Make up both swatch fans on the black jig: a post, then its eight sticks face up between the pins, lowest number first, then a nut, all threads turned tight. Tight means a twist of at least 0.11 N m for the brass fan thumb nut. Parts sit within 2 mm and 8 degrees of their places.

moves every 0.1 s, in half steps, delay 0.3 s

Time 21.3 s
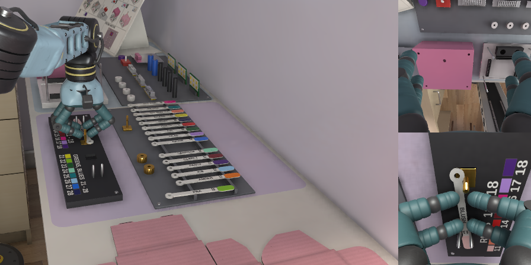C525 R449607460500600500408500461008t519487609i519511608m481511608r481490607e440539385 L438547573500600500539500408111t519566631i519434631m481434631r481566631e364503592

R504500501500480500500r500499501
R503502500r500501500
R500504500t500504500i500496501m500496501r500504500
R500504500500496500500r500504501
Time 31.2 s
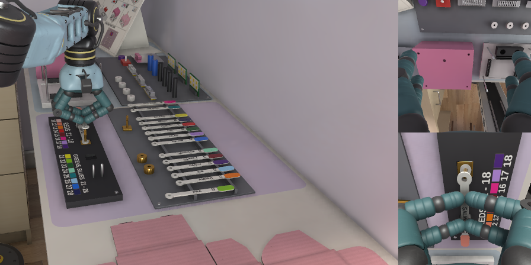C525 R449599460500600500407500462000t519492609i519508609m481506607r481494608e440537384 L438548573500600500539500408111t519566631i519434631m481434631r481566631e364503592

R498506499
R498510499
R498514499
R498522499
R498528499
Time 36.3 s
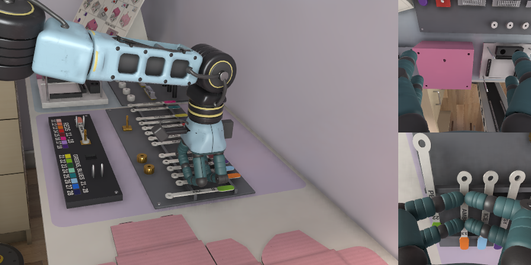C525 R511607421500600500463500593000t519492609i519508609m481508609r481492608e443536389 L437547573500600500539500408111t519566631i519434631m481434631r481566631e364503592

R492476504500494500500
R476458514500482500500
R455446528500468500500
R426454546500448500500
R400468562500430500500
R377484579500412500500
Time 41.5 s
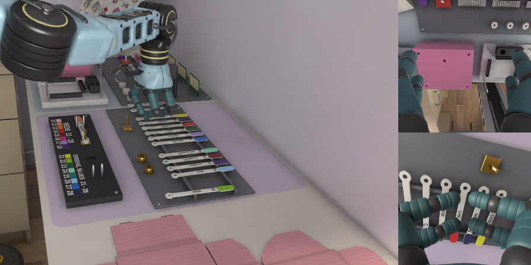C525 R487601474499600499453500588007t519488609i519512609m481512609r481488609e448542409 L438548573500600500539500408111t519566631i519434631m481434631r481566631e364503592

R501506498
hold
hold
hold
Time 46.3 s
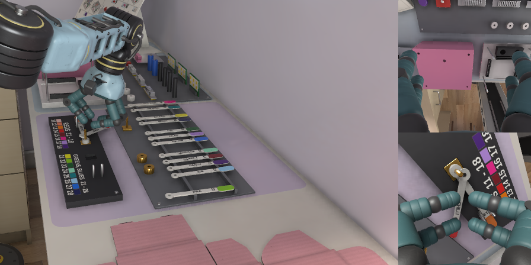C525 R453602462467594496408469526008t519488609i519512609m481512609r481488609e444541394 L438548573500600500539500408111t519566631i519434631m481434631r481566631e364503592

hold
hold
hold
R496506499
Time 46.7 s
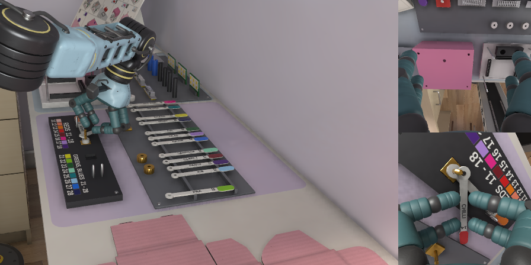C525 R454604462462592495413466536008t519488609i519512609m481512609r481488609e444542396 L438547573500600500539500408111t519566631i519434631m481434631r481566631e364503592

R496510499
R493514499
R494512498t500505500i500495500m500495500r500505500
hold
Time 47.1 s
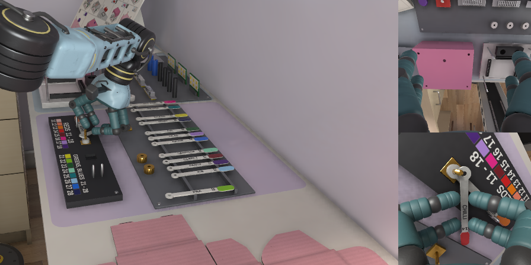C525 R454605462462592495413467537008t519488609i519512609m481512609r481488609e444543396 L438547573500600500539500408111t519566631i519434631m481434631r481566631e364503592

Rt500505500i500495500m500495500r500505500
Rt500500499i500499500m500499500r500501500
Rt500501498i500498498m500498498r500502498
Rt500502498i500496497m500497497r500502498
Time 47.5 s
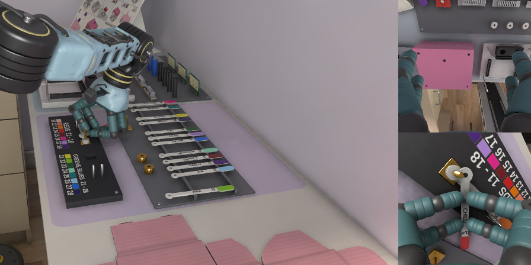C525 R453606462462593495413467536000t519492609i519508609m481508609r481492609e443543396 L437547573500600500539500408111t519566631i519434631m481434631r481566631e364503592

hold
Rr500503498
Ri500496497m500496497
R496498499
R496494502500502500500
R495486503501502493500
R493476505502502481500
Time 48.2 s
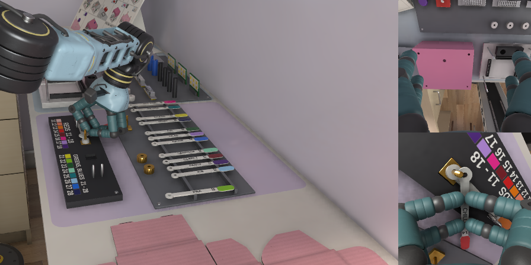C525 R453607462462593495413467536000t519492608i519508609m481508609r481492608e443543396 L437548573500600500539500408111t519566631i519434631m481434631r481566631e364503592

R493466502504500470500
R492458501505496461500
R491458498506488457500
R490464497508476458500
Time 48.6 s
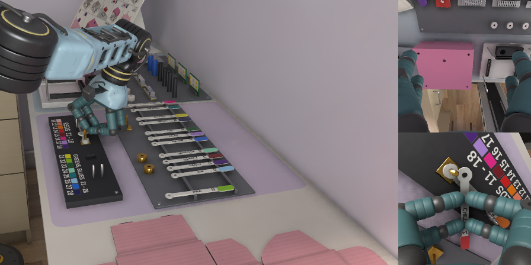C525 R453604463469595496411473537000t519492608i519508609m481508609r481492608e443542394 L438548573500600500539500408111t519566631i519434631m481434631r481566631e364503592

R488476496509458463500
R485486493510438472500
R485494490506424482500
R485500490503418492500
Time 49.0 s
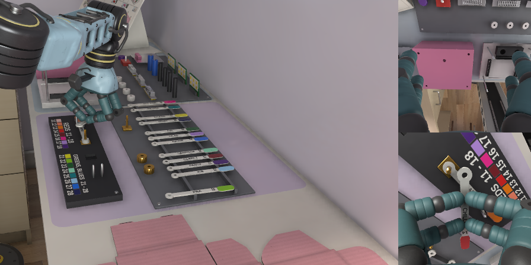C525 R452599463490599498405491529000t519492608i519508609m481508609r481492608e442538388 L437547573500600500539500408111t519566631i519434631m481434631r481566631e364503592

R486504492500424497500
R488506493500434500500
R489506494500452500500
R492506497500468500500
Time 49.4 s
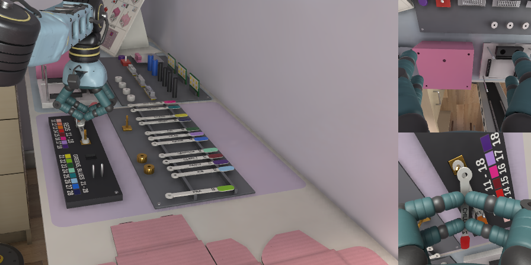C525 R450598461500600500401500485000t519492608i519508609m481508609r481492608e441537386 L438547573500600500539500408111t519566631i519434631m481434631r481566631e364503592

hold
hold
R498500499
hold
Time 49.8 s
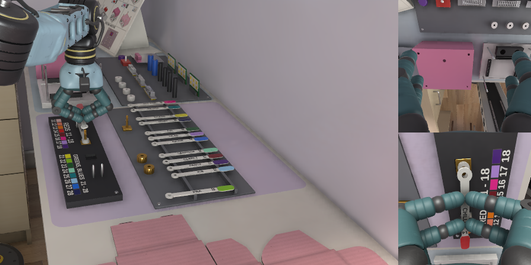C525 R449599461500600500407500465000t519492608i519508609m481508609r481492608e441537385 L438547573500600500539500408111t519566631i519434631m481434631r481566631e364503592

hold
R498502499500498500500
R497506500
R497510500
R497512500
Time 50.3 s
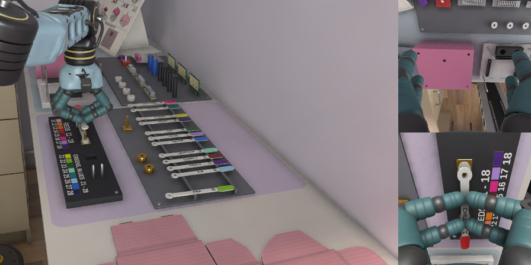C525 R449599461500600500407500463000t519492608i519508609m481508609r481492608e441537385 L438547573500600500539500408111t519566631i519434631m481434631r481566631e364503592

R498518499
R498522499
R498526499
R498524499i500497498m500497499r500502499
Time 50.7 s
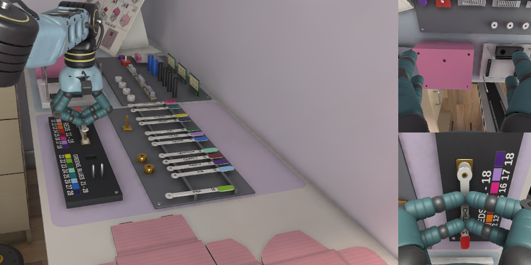C525 R449601461500600500408500462000t519492608i519508609m481508609r481492608e441538385 L438547573500600500539500408111t519566631i519434631m481434631r481566631e364503592

R498518499t500501499i500499499m500499499r500501499
Rt500499500i500501500m500501500r500499500
R498504499501500498500t500496500i500504500m500504500r500497500
hold
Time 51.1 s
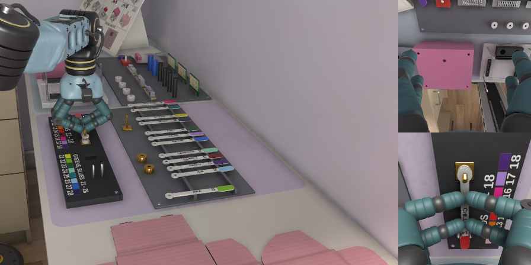C525 R449605461500600500408499462000t519492608i519508609m481508609r481492608e440539386 L438547573500600500539500408111t519566631i519434631m481434631r481566631e364503592

Rr500497500
hold
Rr500499500
Rr500499501
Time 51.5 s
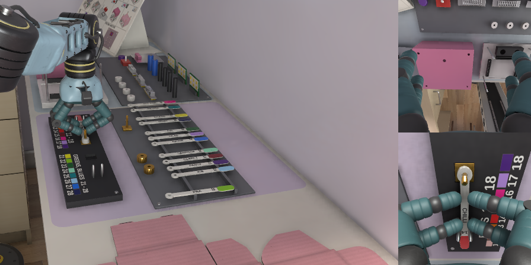C525 R449605461500600500408500462007t519489608i519512609m481512609r481489608e440539386 L438547573500600500539500408111t519566631i519434631m481434631r481566631e364503592

R498498499t500500501
R500486500
R505470497500506500500
R527458488500524500500
R555456475500548500500e501472488
R592466461500578500500
R623480447500602500500
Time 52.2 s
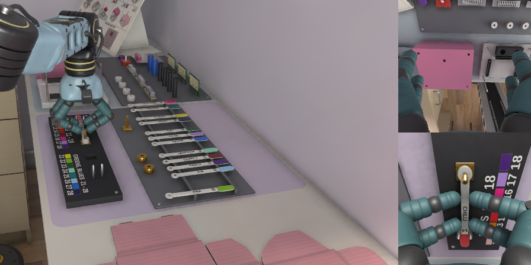C525 R449603461500600500407500463008t519488609i519512609m481512609r481488609e440538385 L438547573500600500539500408111t519566631i519434631m481434631r481566631e364503592

R648490436500624500500
R663496430500636500500
R667498428501640498500
R661502431500636497500
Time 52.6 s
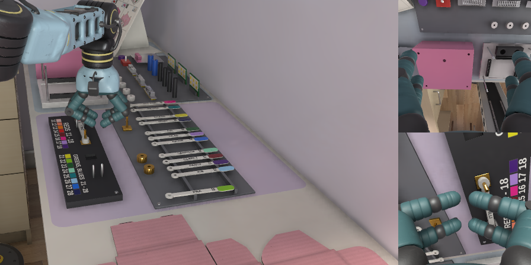C525 R467598454500600500401500513008t519488609i519512609m481512609r481488609e440534383 L438547573500600500539500408111t519566631i519434631m481434631r481566631e364503592

R641514438500622497500
R617526449500602497500
R580534464500570497500
R547536479500542497500
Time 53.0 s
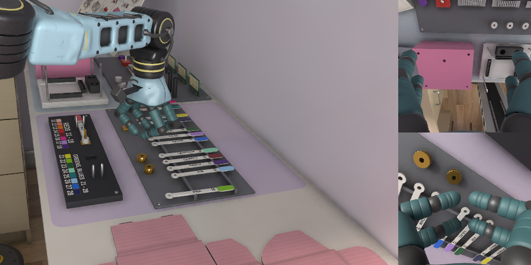C525 R493599444499600500435499576008t519488609i519512609m481512609r481488609e442535387 L438547572500600500539500408111t519566631i519434631m481434631r481566631e364503592

R521526489
hold
hold
hold
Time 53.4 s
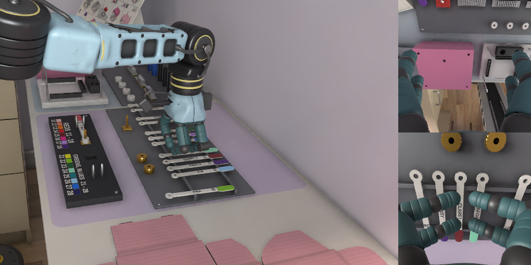C525 R503603439499600501461499592008t519488609i519512609m481512609r481488609e444537392 L438547572500600500539500408111t519566631i519434631m481434631r481566631e364503592

hold
hold
R497506500
R498514499
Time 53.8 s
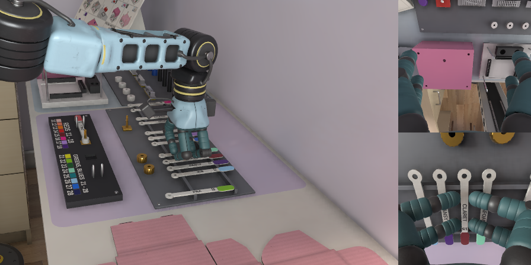C525 R504605439500600500462500593008t519488609i519512609m481512609r481488609e444537392 L438547572500600500539500408111t519566631i519434631m481434631r481566631e364503592

R498516499
R498514499t500505500i500495500m500495500r500505500
hold
R497504500t500505500i500495500m500495500r500505500
Rt500499500i500501500m500500501
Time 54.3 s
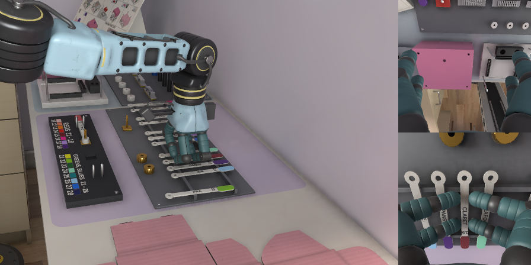C525 R504607439500600500462500593006t519490609i519511609m481511609r481489609e444538392 L438547572500600500539500408111t519566631i519434631m481434631r481566631e364503592

Rt500501499i500498499m500499499r500502499
Rt500502498i500496497m500496497r500504497
Rt500503498r500504497
hold
R497502500
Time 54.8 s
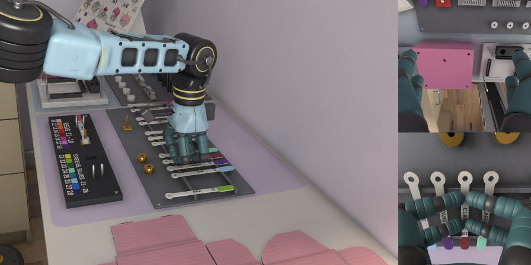C525 R504607439500600500462500593000t519493609i519509608m481508609r481492609e444538392 L437547572500600500539500408111t519566631i519434631m481434631r481566631e364503592

R497492500
R493478502499496502500e502488497
R475458509500482500500e501476483
R454446517500464500500e494476472
R421452529500438500500e487480464
R392468543499414502500
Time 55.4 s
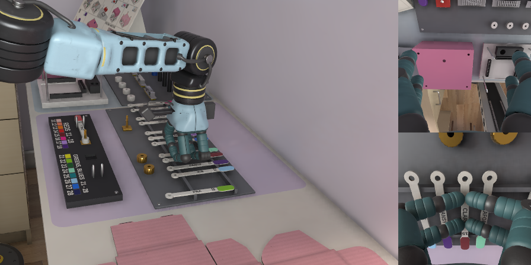C525 R503605439500600500460500592000t519493608i519508608m481508609r481492609e444537391 L438548573499600500539500408111t519566631i519434631m481434631r481566631e364503592

R367484553499392502500
R349492559499376502500
R341496563499368502500
R339498562500368503500
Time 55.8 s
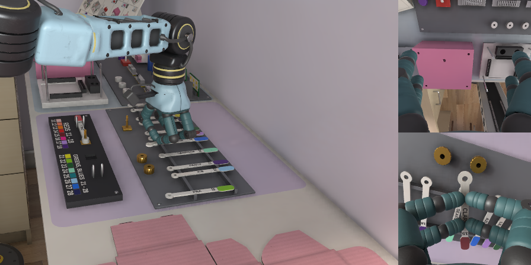C525 R489598445501600500428501569000t519493608i519509608m481508609r481492609e442534385 L437547572500600500539500408111t519566631i519434631m481434631r481566631e364503592

R347500558500376503500
R362502552500388503500
R391504541500410503500
R420506531500434503500
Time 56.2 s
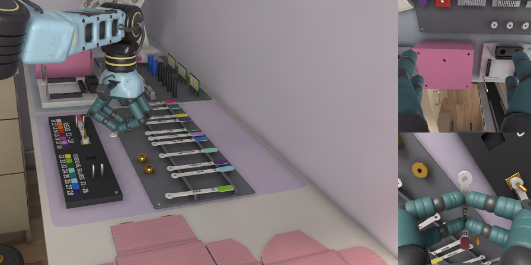C525 R465598454501600500400501507000t519493608i519509608m481508609r481492609e440535382 L437547573499600500539500408111t519566631i519434631m481434631r481566631e364503592

R450504519500460503500
hold
hold
hold
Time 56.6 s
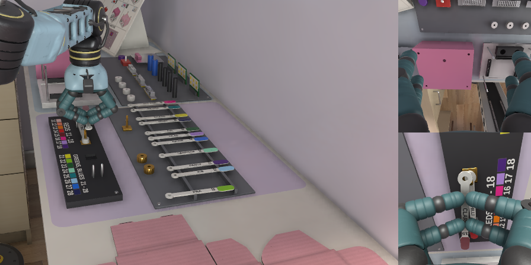C525 R450599460500600500407500464000t519493608i519509608m481508609r481492609e440536384 L438547573500600500539500408111t519566631i519434631m481434631r481566631e364503592

R497500500
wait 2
R500502500501498498500
R500506500
R500510500
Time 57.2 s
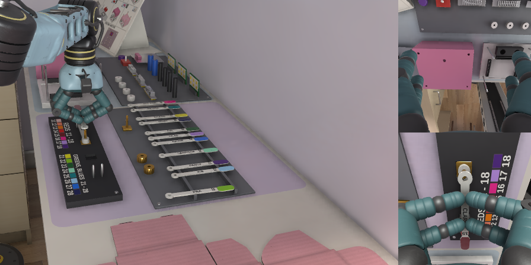C525 R449599460500600500407500463000t519493608i519509608m481508609r481492609e440537385 L438547573500600500539500408111t519566631i519434631m481434631r481566631e364503592

R498514499
R498518499
R498520499e503500505
R498520499
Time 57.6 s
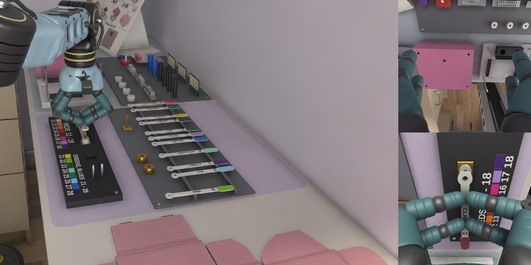C525 R449601460500600500408500462000t519493608i519509608m481508609r481492609e440537385 L438547573500600500539500408111t519566631i519434631m481434631r481566631e364503592

R498520499t500502499i500497498m500497498r500503498
R498514499t500501499i500499499m500499499r500501499
R498510499t500499500i500501500m500502500r500498501
Rt500497500i500504500m500504500r500495501
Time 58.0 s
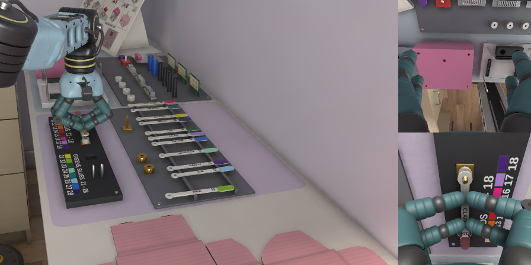C525 R449604460500600500408500462000t519493609i519508608m481508609r481493608e440537385 L438547573500600500539500408111t519566631i519434631m481434631r481566631e364503592

R498502499t500496500
Ri500502500
Rt500499500
Rt500499500
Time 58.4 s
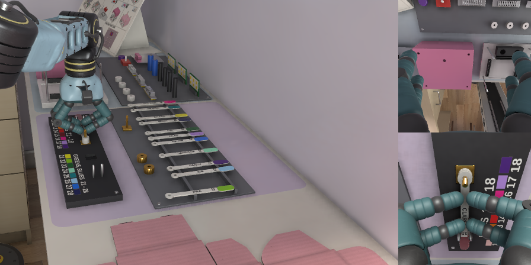C525 R449605460500600500408500462005t519490609i519511608m481511608r481491607e440538385 L438547573500600500539500408111t519566631i519434631m481434631r481566631e364503592

Rr500499500
R499496502i500500501m500500501
R502484507500506500500r500499501
R508470516500514500500
R521462537500536500500
R537460563500560500500
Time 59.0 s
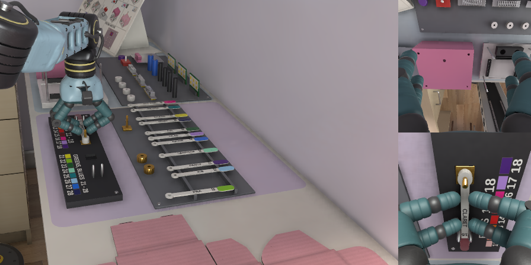C525 R449605460500600500408500462008t519488609i519512609m481512609r481489609e440538385 L438547573500600500539500408111t519566631i519434631m481434631r481566631e364503592

R553470591500586500500
R566482613500606500500
R574492629500622500500
R577496638501630498500
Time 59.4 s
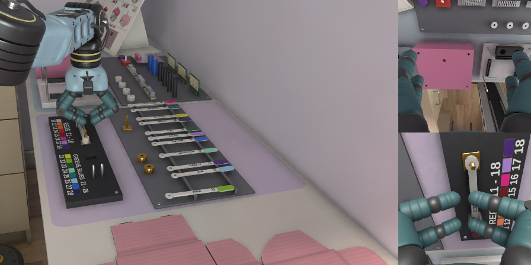C525 R453599467500600500402500482008t519488609i519512609m481512609r481488609e444539393 L437547572500600500539500408111t519566631i519434631m481434631r481566631e364503592

R576498636501630498500
R574502629502624497500
R563514611501608498500
R552526589500588497500
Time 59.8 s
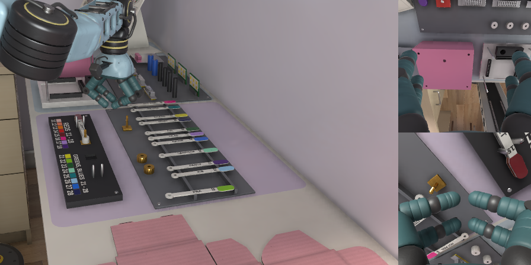C525 R465598487499600499411499545008t519488609i519512609m481512609r481488609e448543415 L438548573500600500539500408111t519566631i519434631m481434631r481566631e364503592

R533536559500560497500
R520534533501536496500
R509526515
hold
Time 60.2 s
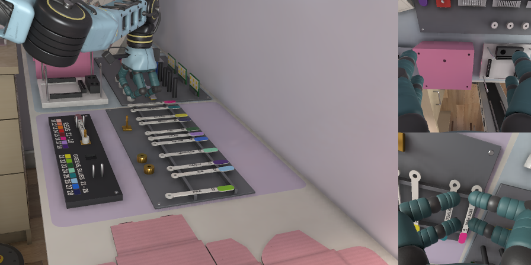C525 R474601504498600499449500586008t519488609i519512609m481512609r481488609e446543435 L438548573500600500539500408111t519566631i519434631m481434631r481566631e364503592

hold
hold
hold
hold
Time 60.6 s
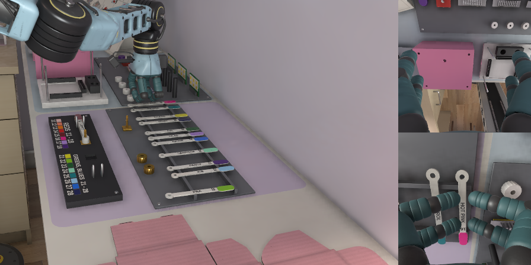C525 R476605507500600499459500591008t519488609i519512609m481512609r481488609e445544438 L437547573500600500539500408111t519566631i519434631m481434631r481566631e364503592

hold
hold
R498498496
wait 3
R501506496
R501512496
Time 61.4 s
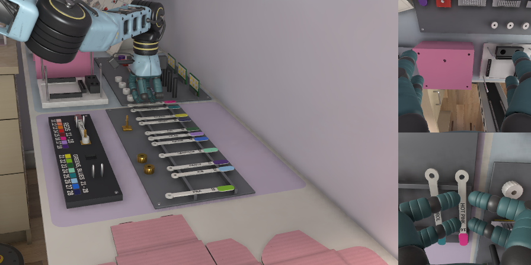C525 R476605507500600500459500591008t519488609i519512609m481512609r481488609e445544437 L437548573500600500539500408111t519566631i519434631m481434631r481566631e364503592

R501516496
R500514497t500504501i500495500m500495500r500505500
hold
Rt500505500i500495500m500495499r500505499
Rt500499500i500500501m500499499r500501499
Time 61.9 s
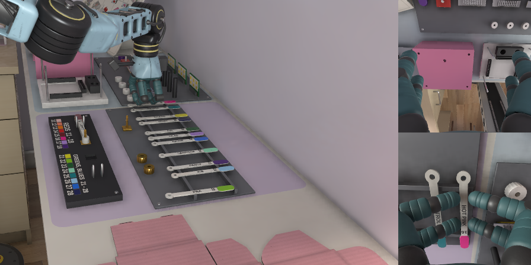C525 R476607507500600500459500591007t519488609i519512609m481512609r481488609e445545437 L437548573500600500539500408111t519566631i519434631m481434631r481566631e364503592

Rt500501499i500498498m500498498r500502498
Rt500502498i500496497m500496497r500504497
hold
hold
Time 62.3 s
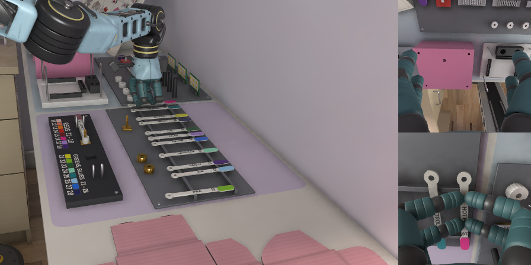C525 R476607507500600500459500591000t519492608i519508608m481508608r481492609e445545438 L437548573500600500539500408111t519566631i519434631m481434631r481566631e364503592

R498502496500498500500
R496490492500494500500
R489476481500486500500
R475458457500462500500e517488442
R459448429500436500500e521484409
R439454396500406500500
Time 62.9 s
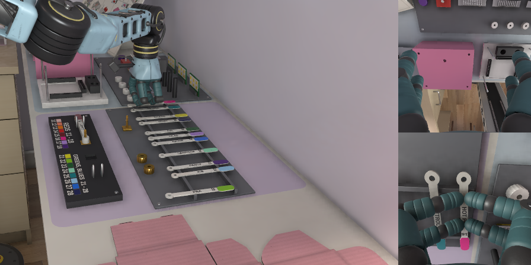C525 R476606506500600500456500590000t519492608i519508608m481508609r481492609e445545436 L438548573500600500539500408111t519566631i519434631m481434631r481566631e364503592

R422468372499384502500
R412484354499368502500
R407492347498360503500
R409498351498362503500
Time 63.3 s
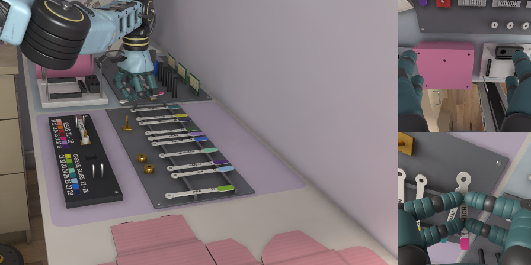C525 R467599491502600501418501557000t519492608i519508608m481508609r481492609e448543419 L437548573500600500539500408111t519566631i519434631m481434631r481566631e364503592

R413500365496372502500
R430504391498396503500
R446506419498424503500
R467506451498454503500
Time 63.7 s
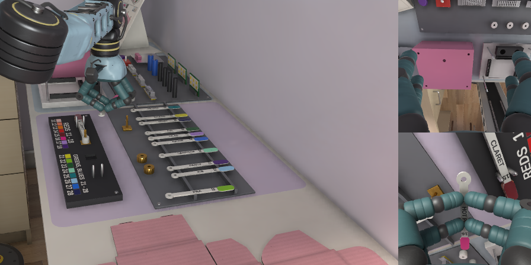C525 R456598471501600501400501496000t519492608i519508608m481508609r481492609e444539394 L438547572500600500539500408111t519566631i519434631m481434631r481566631e364503592

hold
R493502489499490502500
R495500496
hold
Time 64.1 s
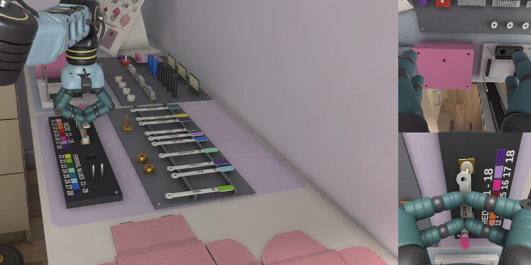C525 R449599460500600500407500464000t519492608i519508608m481508609r481492609e440537385 L438547573500600500539500408111t519566631i519434631m481434631r481566631e364503592

hold
R498500499
R498502499
hold
R498504499
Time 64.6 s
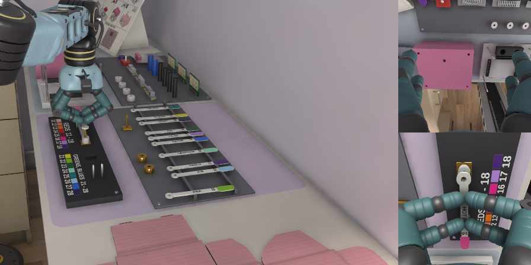C525 R449599460500600500407500462000t519492608i519508608m481508609r481492609e440536384 L438547573500600500539500408111t519566631i519434631m481434631r481566631e364503592

R498508499
R498512499
R498514499
R498516499
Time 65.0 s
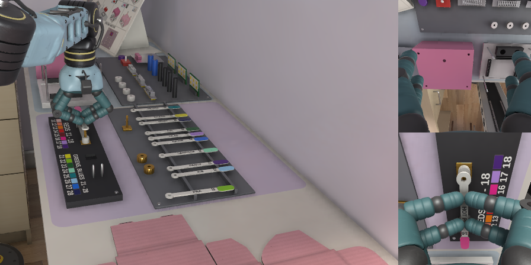C525 R449600460500600500407500463000t519492608i519508608m481508609r481492609e440537384 L438547573500600500539500408111t519566631i519434631m481434631r481566631e364503592

R498518499
R498518499t500502499i500497498m500497498r500503498
R498514499t500501499i500499499m500499499r500501499
Rt500499500i500501500m500501500r500499500
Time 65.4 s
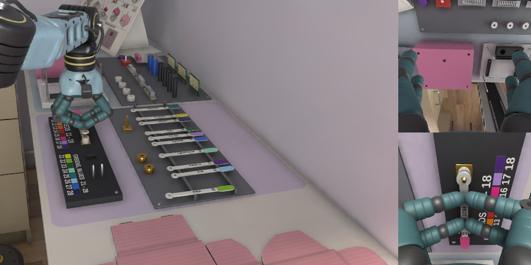C525 R449602460500600500407500462000t519492608i519508608m481508609r481492609e440538384 L438547573500600500539500408111t519566631i519434631m481434631r481566631e364503592

Rt500497500i500503500m500504500r500496500
R498506499500500500500i500503501m500504501
R498506499t500497501
Rm500504503r500499500
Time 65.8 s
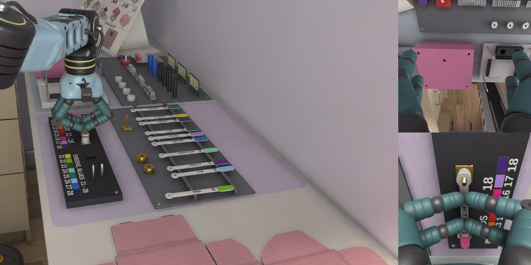C525 R449604460500600500407500462001t519491607i519508607m481507607r481491609e440538385 L437547573500600500539500408111t519566631i519434631m481434631r481566631e364503592

Ri500501501m500504503
hold
R498496499500502500500i500501500
R513482500500516500500i500501500
